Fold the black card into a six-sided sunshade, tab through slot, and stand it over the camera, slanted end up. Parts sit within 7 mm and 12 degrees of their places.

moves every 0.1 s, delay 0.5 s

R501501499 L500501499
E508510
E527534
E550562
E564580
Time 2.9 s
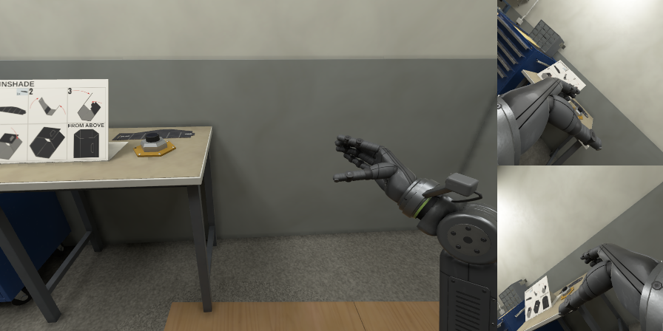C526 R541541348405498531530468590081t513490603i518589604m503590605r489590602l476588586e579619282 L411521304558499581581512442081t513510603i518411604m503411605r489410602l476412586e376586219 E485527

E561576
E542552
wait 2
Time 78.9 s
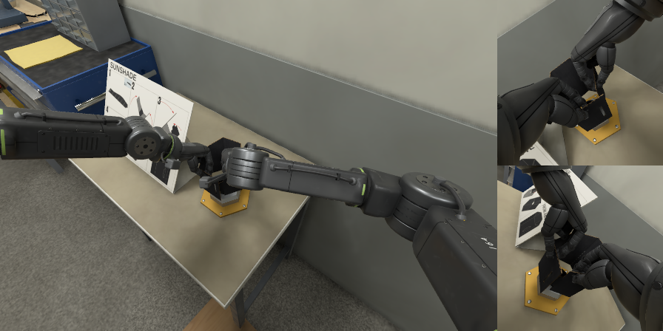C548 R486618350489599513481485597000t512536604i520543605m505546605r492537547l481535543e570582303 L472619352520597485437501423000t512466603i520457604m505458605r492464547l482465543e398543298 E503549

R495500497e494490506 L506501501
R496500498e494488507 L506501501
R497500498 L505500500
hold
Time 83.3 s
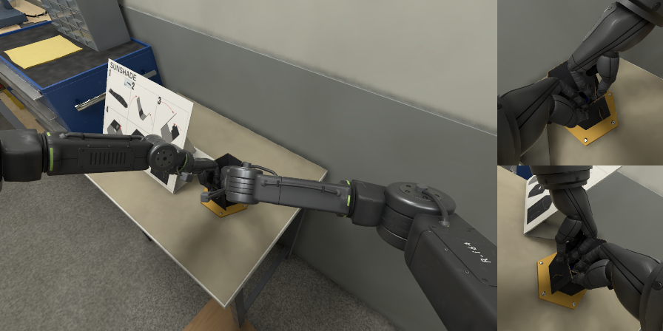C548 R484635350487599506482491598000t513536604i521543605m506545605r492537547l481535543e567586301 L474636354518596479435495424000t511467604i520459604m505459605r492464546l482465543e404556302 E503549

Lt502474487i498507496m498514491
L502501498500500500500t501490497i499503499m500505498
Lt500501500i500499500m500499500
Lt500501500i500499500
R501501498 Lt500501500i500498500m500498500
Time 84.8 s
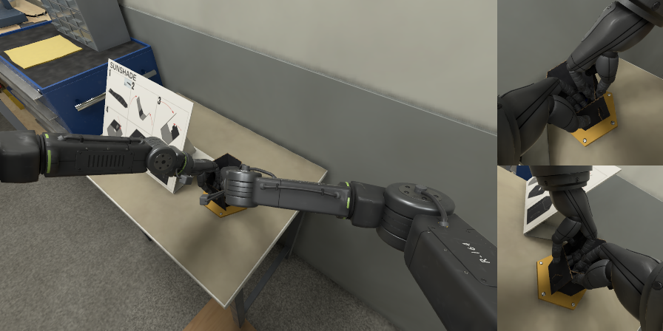C548 R484635349488599509482489598000t513536604i521543605m506545605r492537547l481535543e567586301 L475636353519596481435498424014t512476604i520449605m505449605r492465549l481465544e403556302 E503549

Ll500500501
Lr500499500
Lr500500498
Ll501500501
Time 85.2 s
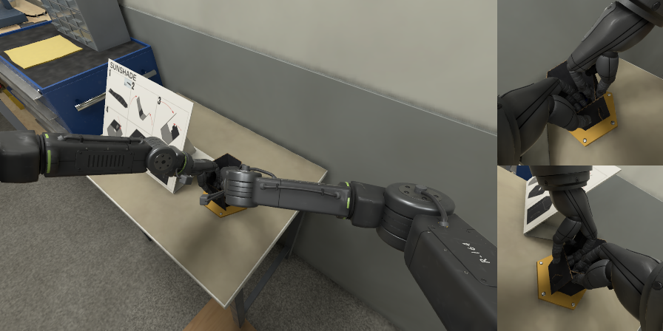C548 R484635349488599509482489598000t513536604i521543605m506545605r492537547l481535543e567586301 L474636353519596481435498424015t512475605i520447605m506447605r491466558l482467548e403556302 E503549

Lr501500498
hold
Rt508527486i495486493m498484490 L501500499
Rt503510497i498495498m499494497 L501498499r500500498e502494502
Rt500499500i499501500m500501500 L500495499e499493500
Rt500499500i499502500 L500491499e499490500
R501500499t500499500i500502500m500501500 L501488499e498492499
R501498500t500498500i500502500m500502500 L501483499
R502496501t500494500i500505500m500505500r500499501l500500501 L501479498
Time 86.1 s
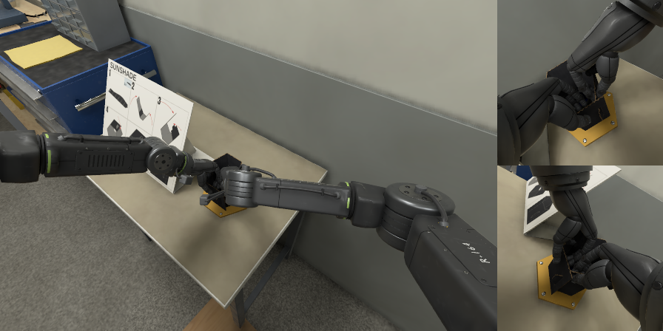C548 R484635349488599509482489598000t513536604i522543605m506546605r492537547l481535543e567586301 L475636353519596481435498424015t512475605i520447605m506447605r492466557l483467550e403556302 E503549

R503492501t500493499i500506500m500506499r500500503l500500502 L498476496
R503486501m500504500r500499504l500499503 L494473494
R502481500t500497500i499503500m500501500r500498506l501498505 L490472491
R501478500 L486473489
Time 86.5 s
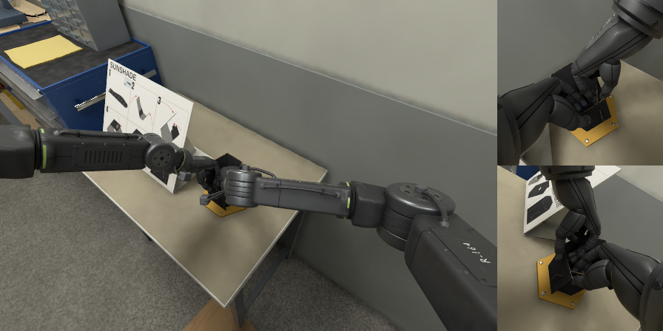C548 R484634349488599509482489598001t513533605i521546605m506548605r492537547l481535543e567586301 L474634353519596481435498424015t512475605i520447605m506447605r492466556l483467550e403554302 E503549

R501478499r500500502l501499502 L486475489
R501481499r500500502l501499502 L487479490
R501487499l500500501 L492486492
Rl500500501
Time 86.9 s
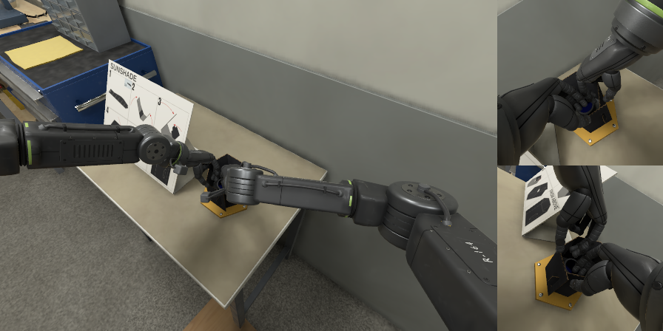C548 R485632350488599509482489598013t513527604i521552605m506553605r492536550l481535545e568586301 L473626352519596481435498424015t512475605i520447605m506447605r492466556l483467550e400551300 E503549

Rr500499501
hold
R501500499
hold
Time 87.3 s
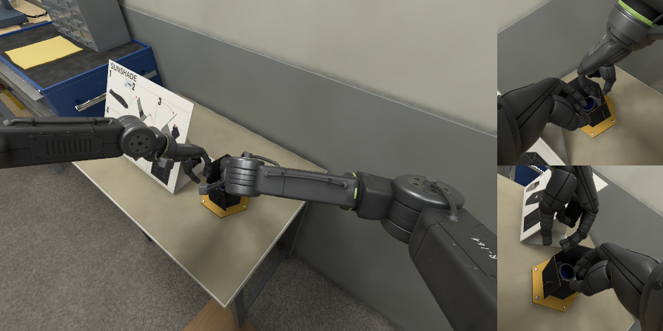C548 R485625350488599509482489598014t513526605i520552605m506553605r492535554l482533549e569583303 L469618349519596482436498424015t512475605i520447605m506447605r492466556l483467550e395547295 E503549

R501499498t500497500i500503500m500503500 L500500499t500503500i500497500m500497500
R504494493t500492500i500509500m500508500 L498496497t500508500i500491500m500492500e499493498
R507488487t500486500i500514500m499513500e509490503 L496491496t500513500i500486500m500487500e497492494
R511479479t500483499i500517500m499516500e515478506 L494484493t500517500i500483500m500483500
R514472472t500486499i500514500m500514500e519466508 L492479491t500514500i500487500m500486500
R515467467t500491500e520456509 L490475490
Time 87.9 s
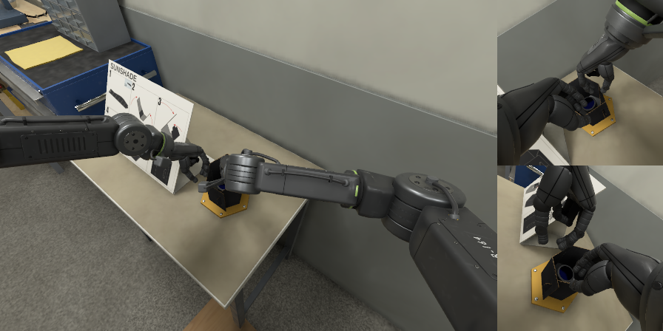C548 R485624350488599509482489598014t513526605i520552605m506553605r492533556l482533550e569582303 L468617349519596481435498424015t512475605i520447605m506447605r492466556l483467550e393547293 E503549

R517465464e519451508 L489474489
R517464464m500501500e518444507 L488474489
R517466465e515445504 L489475489
R515470470e513449502 L490478491
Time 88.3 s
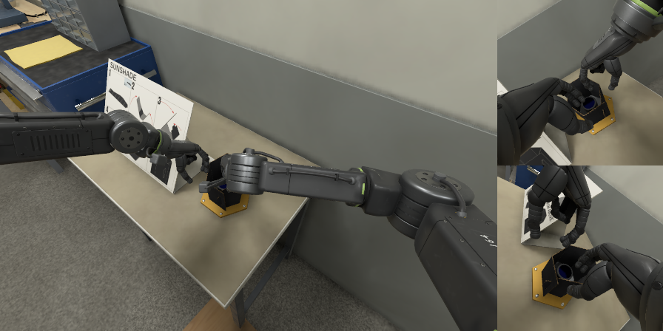C548 R487620347488599509482489598039t512514605i520566605m505565605r492533556l482533550e571579303 L467614348519596481435498424040t512487605i520434605m506434605r492466556l483467550e392544292 E503549

R513476475e509455501 L493482492
R509485483e505469499 L495489495
Re502482500
R502497496 L500498498
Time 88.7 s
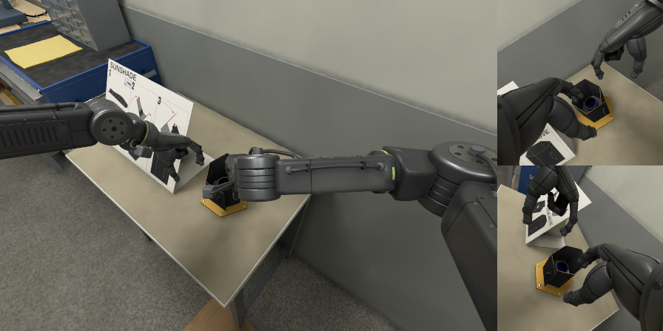C548 R491609337487599510482488598057t512505605i520574605m506574605r492533556l482533550e578566306 L463606345519596481435498424057t512495605i520426605m506426605r492466556l483467550e388541287 E503549

hold
hold
hold
hold
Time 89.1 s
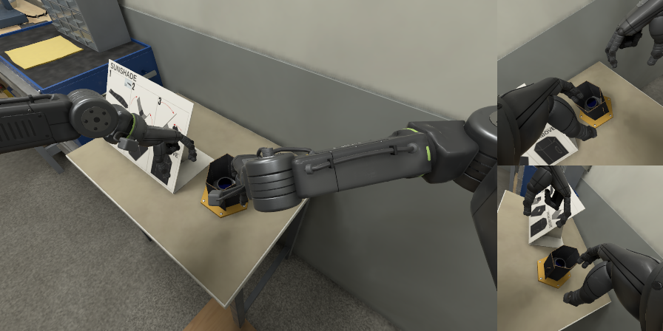C548 R495601329487599509482488598057t512505605i520574605m505574605r492533556l482533550e581552307 L460599343519596481435498424057t512496605i520426605m506426605r492466556l483467550e385540283 E503549

hold
hold
hold
hold
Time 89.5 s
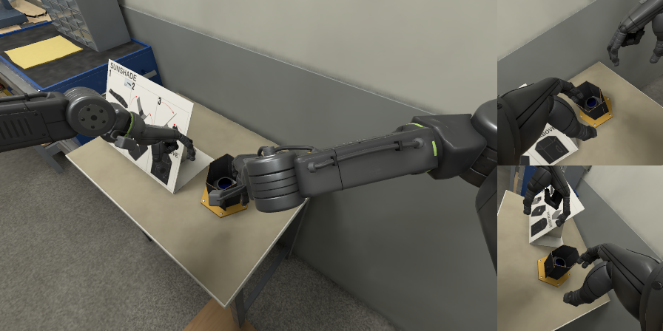C548 R496600328488599509482489598057t512505605i520574605m505574605r492533556l482533550e581551306 L460599342519596481435498424057t512496605i520426605m506426605r492466556l483467550e385540282 E503549

hold
hold
hold
hold
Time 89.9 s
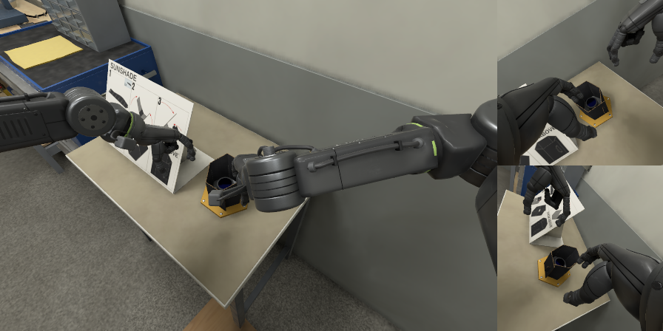C548 R496600328488599509482489598057t512505605i520574605m505574605r492533556l482533550e581551307 L460599342519596481435498424057t512496605i520426605m506426605r492466556l483467550e385540282 E503549

hold
hold
hold
hold
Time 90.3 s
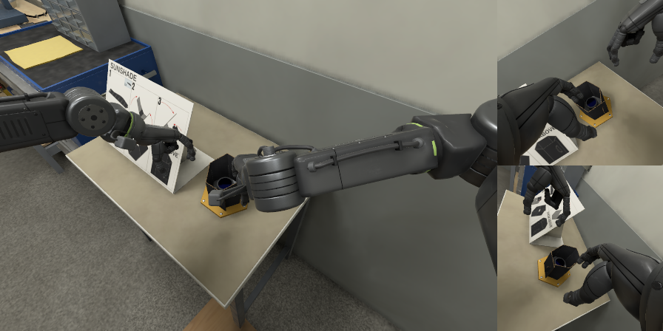C548 R496600328488599509482489598057t512505605i520574605m505574605r492533556l482533550e581551306 L460599342519596481435498424057t512496605i520426605m506426605r492466556l483467550e385540282 E503549

done
